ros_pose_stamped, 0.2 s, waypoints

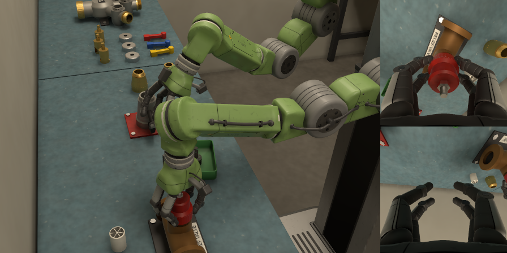R 601 -49 205, 56 9 -82, -16 99 0, 39, tips 19 -28 146, 18 28 146, -18 27 147, -18 -28 147. L 613 197 128, 0 -1 -100, 93 36 0, 39, tips 19 27 146, 18 -27 146, -18 -27 146, -18 27 146. Base. Camera 807 832 869, -26 -75 -61, -95 32 1
right_pose: {position: {x: 0.6014, y: -0.0485, z: 0.2046}, orientation: {x: -0.074, y: 0.951, z: 0.025, w: 0.298}}
right_gripper: {position: 0.0394}
right_thumb: {thumb_x: 0.0188, thumb_y: -0.0278, thumb_z: 0.1462}
right_index: {index_x: 0.0184, index_y: 0.0276, index_z: 0.1463}
right_middle: {middle_x: -0.0184, middle_y: 0.0273, middle_z: 0.1467}
right_ring: {ring_x: -0.0184, ring_y: -0.0277, ring_z: 0.1468}
left_pose: {position: {x: 0.6126, y: 0.1971, z: 0.1279}, orientation: {x: 0.565, y: 0.825, z: -0.001, w: 0.003}}
left_gripper: {position: 0.0385}
left_thumb: {thumb_x: 0.0189, thumb_y: 0.0272, thumb_z: 0.1457}
left_index: {index_x: 0.0184, index_y: -0.0274, index_z: 0.1457}
left_middle: {middle_x: -0.0184, middle_y: -0.0270, middle_z: 0.1457}
left_ring: {ring_x: -0.0184, ring_y: 0.0272, ring_z: 0.1459}
base: {forward: 0.0000, left: 0.0000, turn_left: 0.000}

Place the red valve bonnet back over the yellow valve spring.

right_pose: {position: {x: 0.6009, y: -0.0481, z: 0.2038}, orientation: {x: -0.079, y: 0.951, z: 0.025, w: 0.297}}
right_gripper: {position: 0.0397}
right_thumb: {thumb_x: 0.0188, thumb_y: -0.0277, thumb_z: 0.1462}
right_index: {index_x: 0.0184, index_y: 0.0269, index_z: 0.1463}
right_middle: {middle_x: -0.0184, middle_y: 0.0274, middle_z: 0.1466}
right_ring: {ring_x: -0.0184, ring_y: -0.0278, ring_z: 0.1468}
left_pose: {position: {x: 0.6129, y: 0.1975, z: 0.1267}, orientation: {x: 0.873, y: 0.488, z: 0.000, w: 0.002}}
left_gripper: {position: 0.0235}
left_thumb: {thumb_x: 0.0173, thumb_y: 0.0021, thumb_z: 0.1357}
left_index: {index_x: 0.0284, index_y: 0.0087, index_z: 0.1297}
left_middle: {middle_x: -0.0084, middle_y: 0.0082, middle_z: 0.1299}
left_ring: {ring_x: -0.0084, ring_y: -0.0097, ring_z: 0.1290}
base: {forward: -0.0001, left: -0.0001, turn_left: 0.000}
